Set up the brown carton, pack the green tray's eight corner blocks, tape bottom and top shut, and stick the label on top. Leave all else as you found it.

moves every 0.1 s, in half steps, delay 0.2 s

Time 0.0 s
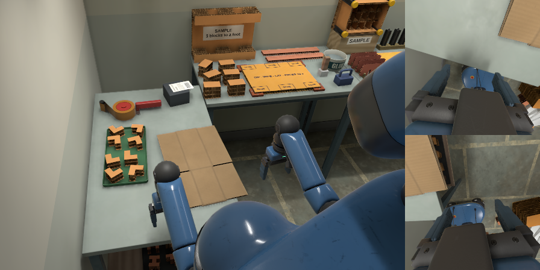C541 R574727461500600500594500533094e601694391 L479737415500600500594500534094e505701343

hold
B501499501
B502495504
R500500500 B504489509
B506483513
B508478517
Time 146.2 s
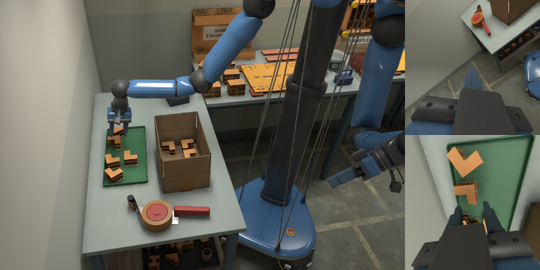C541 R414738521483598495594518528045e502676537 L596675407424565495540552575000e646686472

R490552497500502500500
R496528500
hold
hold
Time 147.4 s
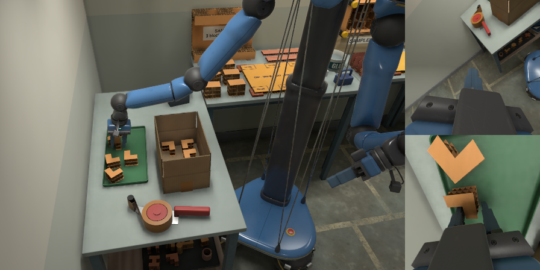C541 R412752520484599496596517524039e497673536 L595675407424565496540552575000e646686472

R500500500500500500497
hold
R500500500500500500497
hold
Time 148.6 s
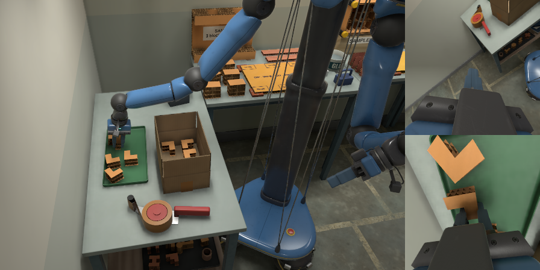C541 R412752520484599496596517524023e497673536 L595675407424565495540552575000e646686472

R500500500500500500497
R500500500500500500497
hold
R500492500
R501454498
R504414495499500502497
R519400485496500503500
R533406469496500503500
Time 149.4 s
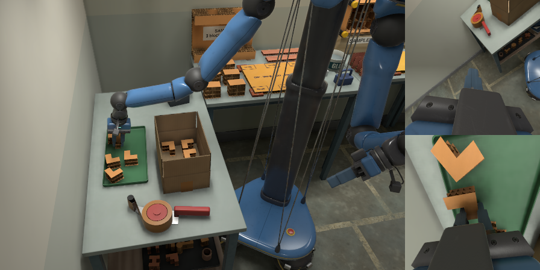C541 R412745519483599496596517524023e500675536 L595675407424565496540552575000e646686472

R539408461496500505500
R543412458494500504500
R550418458494500504500
R559426457494500504500
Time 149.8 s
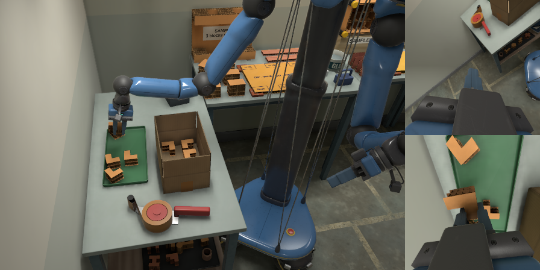C541 R419724513480598493595521523023e509680535 L596675407424565495540552575000e646686472

R572434457494500504500
R580442459494500504500
R584446465494500504500
R588448470493500505500
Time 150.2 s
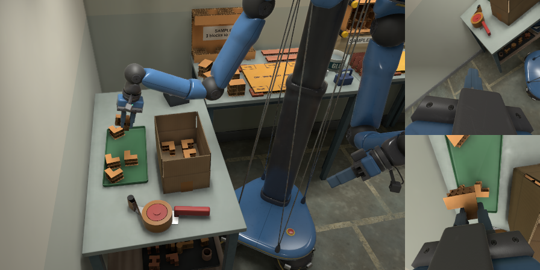C541 R433708504476596488594526522023e518684534 L595675407424565496540552575000e646686472

R590452475491502509500
R591456482490502511500
R597472489489500508500
R603492495
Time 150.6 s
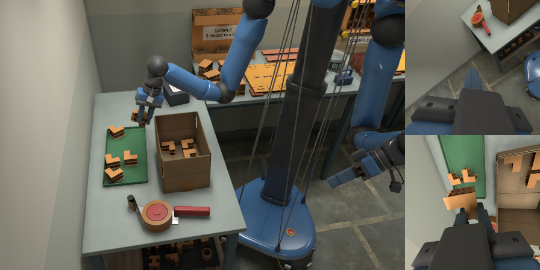C541 R452697498470594483592533519023e531688536 L595675406424565496540552575000e646686472

R606510503496500500500
R598518505497500496500
R560514505
hold
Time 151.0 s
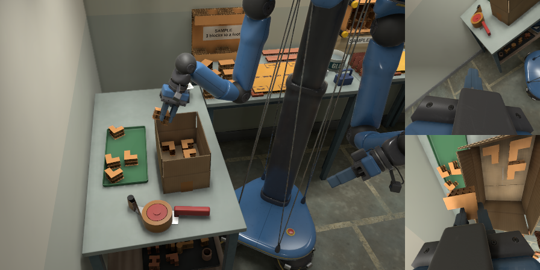C541 R475696497467592479591536518023e550691545 L595675407424565496540552575000e646686472

hold
hold
hold
hold
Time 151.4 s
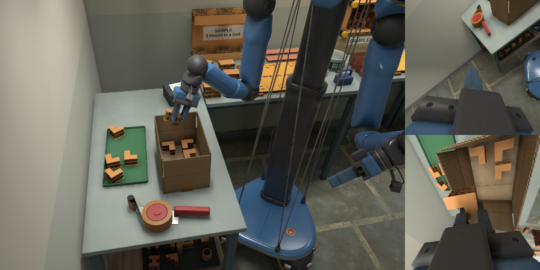C541 R480698498469593479592535518023e551691546 L595675407424565495540552575000e646686472

R506542501507500490500
R507586504515500478500
R505600504517500475500
R505598504517500475500
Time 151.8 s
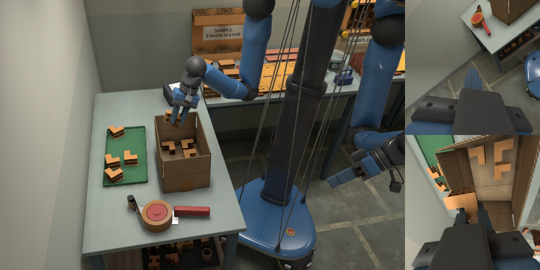C541 R480704498474595482594529519023e551691546 L596675407424565495540552575000e646686472

R505596504517500475500
R504594502516500477500
R486586493512500484500
R469576487507500490500
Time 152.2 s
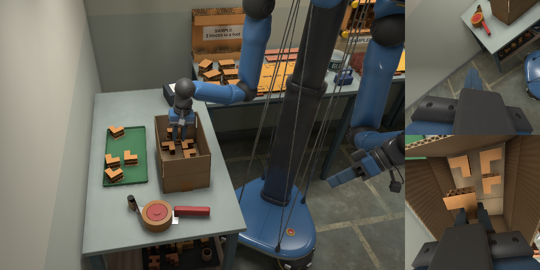C541 R481727499493600495597508522023e548690544 L595675406424565495540552575000e646686472

R474566489
R489560495
R498548499
R502534501500500500511
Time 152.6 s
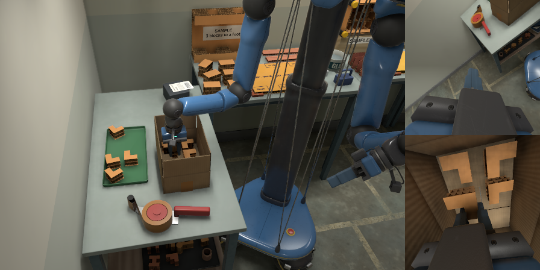C541 R476743496500600500598500522023e543690541 L595675406424565495540552575000e646686472

R502518501
hold
hold
hold
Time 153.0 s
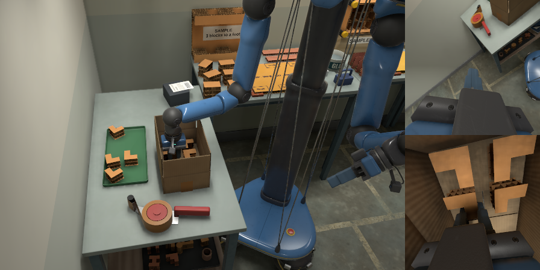C541 R476750496500600500598499522023e543690540 L596675407424565495540552575000e646686472

hold
hold
hold
R504452502
R511408505
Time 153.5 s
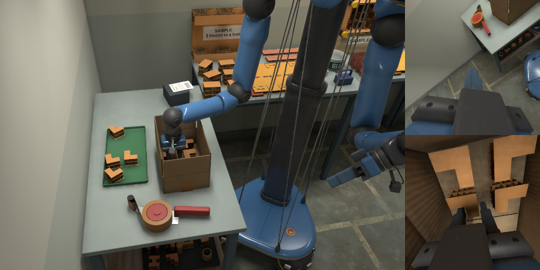C541 R476750496500600500598500522034e543690541 L595675407424565495540552575000e646686472

R523398511
R532404516498500504500
R520402510491500513500
R503400499483500525500
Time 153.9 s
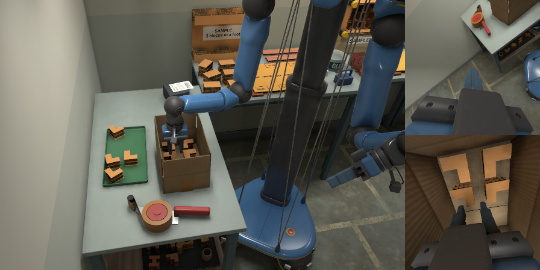C541 R480732498499600500598501522034e546690542 L595675406424565496540552575000e646686472

R489398495479500530500
R481402493481496529500
R468428489490484524500
R458456486500472518500
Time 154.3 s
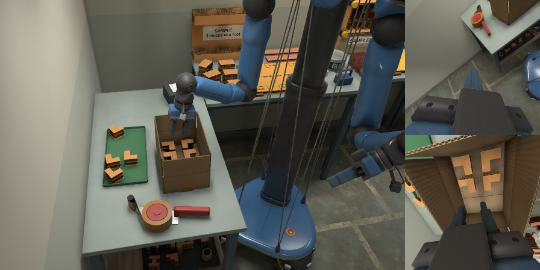C541 R480710498481597487595521521034e549691545 L596675407424565496540552575000e646686472

R448472483506466514500
R444480483508464511500
R444486486508464506500
R446494487507464504500
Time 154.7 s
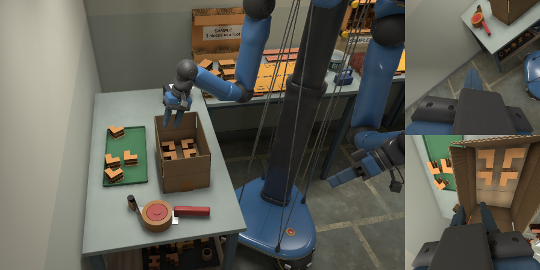C541 R470700495472594482585533540034e541690540 L595675407424565495540552575000e646686472

R448504488511464501500
R451512491513466500500
R452518494514466498500
R451524496513466495511
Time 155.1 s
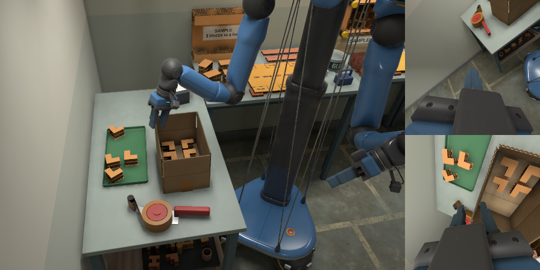C541 R458700492475595482570530565034e530688535 L595675407424565495540552575000e646686472

R451528496512466497500
R448528497511464501500
R446528500510464503500
R446528500509464504500
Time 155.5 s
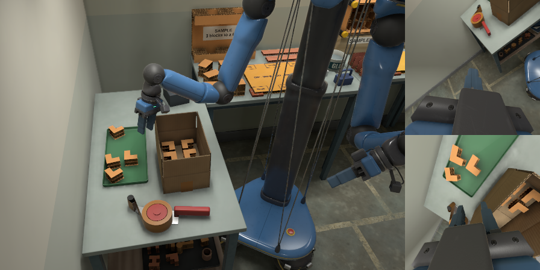C541 R447706491482597486551521584045e521684531 L595675406424565495540552575000e646686472

R450530502509464504500
R454532504509464504500
R457536506509464504500
R462542506509464504500
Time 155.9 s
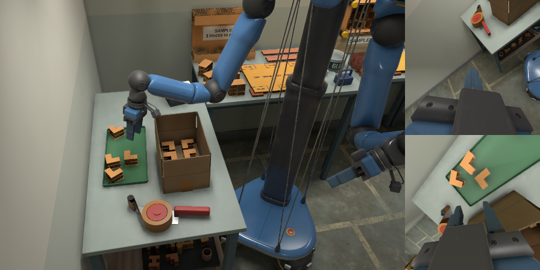C541 R436713491483598488525516596045e513681529 L595675407424565495540552575000e646686472

R468548507510464503500
R470550507510464503500
R471552508509464504500
R471554508509464504500
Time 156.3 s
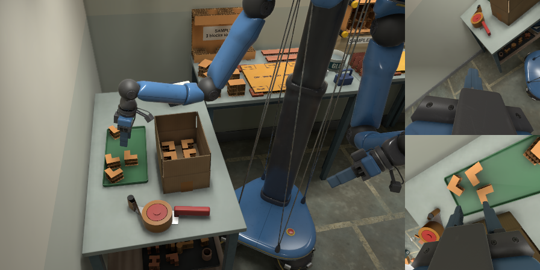C541 R427723492484598491497509600045e508678528 L595675407424565495540552575000e646686472

R471552508509464504500
R474548507507468504500
R485528504505480503500
R495508502
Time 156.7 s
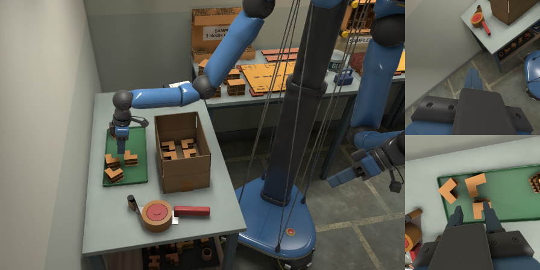C541 R421735494484598493469501595045e504676527 L595675407424565495540552575000e646686472

hold
R502498501
hold
hold
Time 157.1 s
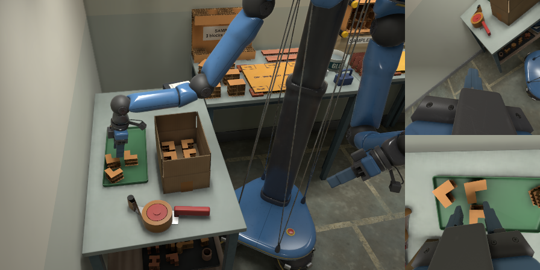C541 R419737495484598494464500593045e503675527 L595675407424565495540552575000e646686472

R495534497
R487568494
R487570494500502500500
R491552496
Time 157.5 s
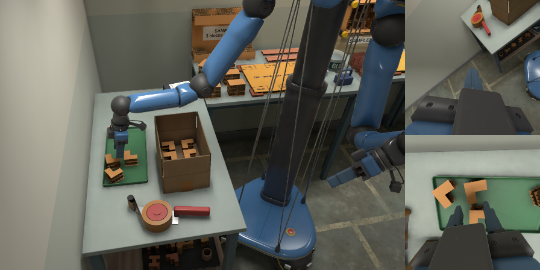C541 R419743494484598494464500593045e501674526 L596675407424565495540552575000e646686472

R496528498
hold
hold
R502498501500500500497
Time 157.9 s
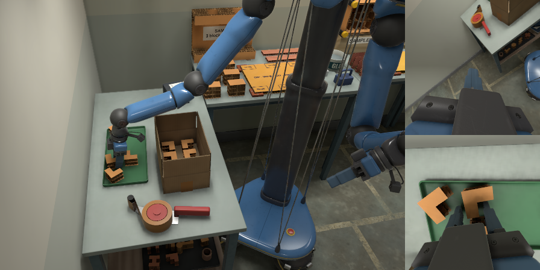C541 R417752493484598494465500594045e498671525 L595675406424565496540552575000e646686472

hold
hold
hold
R499500502500500500497
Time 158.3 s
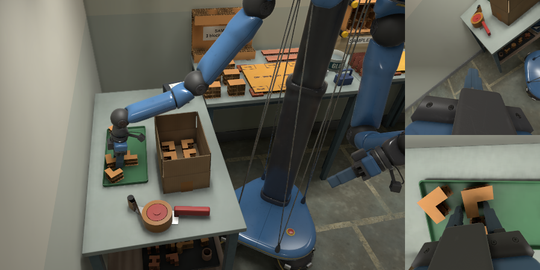C541 R417752493484598494465500594045e498671525 L595675407424565495540552575000e646686472

hold
R500498500500500500497
hold
R500500500500500500497
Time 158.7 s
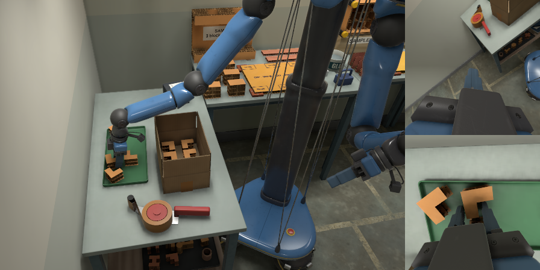C541 R417752494484598494465500594036e498671525 L595675407424565496540552575000e646686472

R500500500
R500500500500500500497
hold
R500498500500500500497
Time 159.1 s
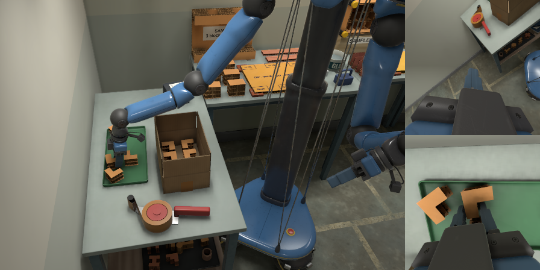C541 R417752493484598494465500594030e498671525 L595675406424565496540552575000e646686472

hold
R500500500500500500497
hold
R500500500500500500497
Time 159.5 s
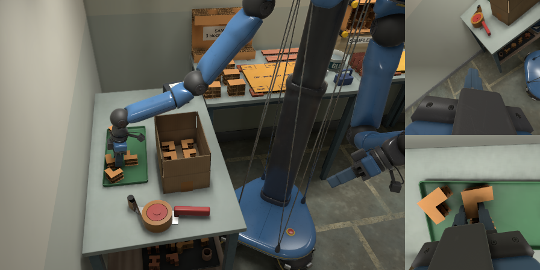C541 R417752493484598494465500594024e498671525 L595675407424565495540552575000e646686472

hold
R502498501500500500497
R502498501500500500497
R500500500500500500497
R500500500500500500497
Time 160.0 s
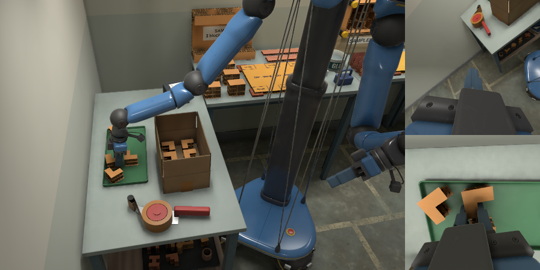C541 R417752493484599494465499594023e498671525 L595675407424565496540552575000e646686472

hold
R500492500
R501454498
R506414496499498502500
R517406488498484504497
